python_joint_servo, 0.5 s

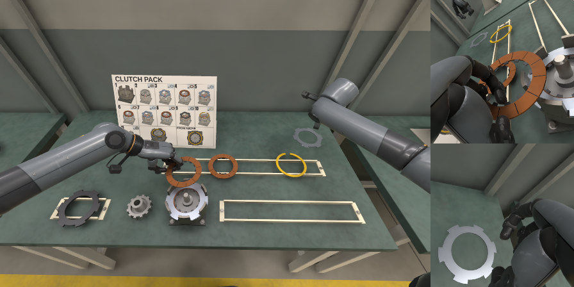R joints 37 65 -43 86 38 -71 75, 660 -460 134, 0 1 -100, 72 -70 0, 23, tips 17 19 108, 26 73 109, 6 44 75, -13 41 67. L joints 34 65 -45 114 98 -51 -37, 499 119 102, -4 -17 -99, -23 96 -15, 7, tips 17 -29 107, 25 -61 110, 6 -44 72, -13 -41 64. Torso joints 739. Base. Camera 129 -5 632, 67 -5 -74, -7 -100 0
right.servo_j([0.651, 1.135, -0.747, 1.495, 0.658, -1.233, 1.315])
right.gripper.move(0.023)
right.move_thumb(0.017, 0.019, 0.108)
right.move_index(0.026, 0.073, 0.109)
right.move_middle(0.006, 0.044, 0.075)
right.move_ring(-0.013, 0.041, 0.067)
left.servo_j([0.595, 1.130, -0.789, 1.987, 1.716, -0.884, -0.652])
left.gripper.move(0.007)
left.move_thumb(0.017, -0.029, 0.107)
left.move_index(0.025, -0.061, 0.110)
left.move_middle(0.006, -0.044, 0.072)
left.move_ring(-0.013, -0.041, 0.064)
torso.move(0.739)
base.move(0.000, 0.000, 0.000)

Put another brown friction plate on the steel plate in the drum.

right.servo_j([0.654, 1.133, -0.748, 1.492, 0.658, -1.233, 1.314])
right.move_index(0.027, 0.073, 0.109)
left.servo_j([0.382, 1.262, -0.711, 2.201, 1.823, -0.751, -0.711])
left.gripper.move(0.000)
left.move_thumb(0.017, -0.031, 0.107)
left.move_index(0.024, -0.055, 0.107)
left.move_ring(-0.013, -0.041, 0.065)
